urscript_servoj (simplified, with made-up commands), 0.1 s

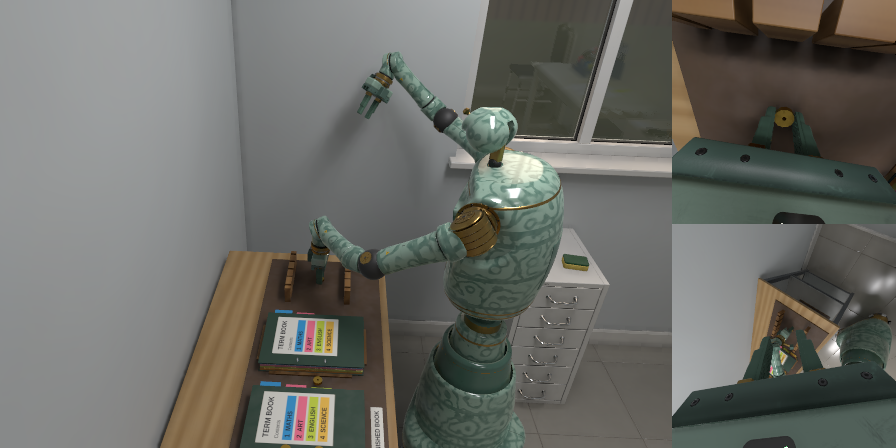R joints 103 41 -46 60 141 -134 -73, 594 -313 502, 31 48 -82, -45 -69 -57, 34. L joints 61 9 -58 55 80 -105 86, 569 108 26, 1 0 -100, -27 96 -1, 25. Torso joints 338. Base. Camera -64 1501 1193, 33 -79 -52, -91 -40 3
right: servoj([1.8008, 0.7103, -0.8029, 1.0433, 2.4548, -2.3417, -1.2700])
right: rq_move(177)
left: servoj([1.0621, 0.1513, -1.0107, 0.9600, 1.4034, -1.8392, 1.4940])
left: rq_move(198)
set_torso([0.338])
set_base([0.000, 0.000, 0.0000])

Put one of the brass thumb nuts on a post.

left: servoj([1.0687, 0.1589, -1.0062, 0.9871, 1.4231, -1.8717, 1.5203])
left: rq_move(224)
set_base([0.000, 0.000, -0.0002])
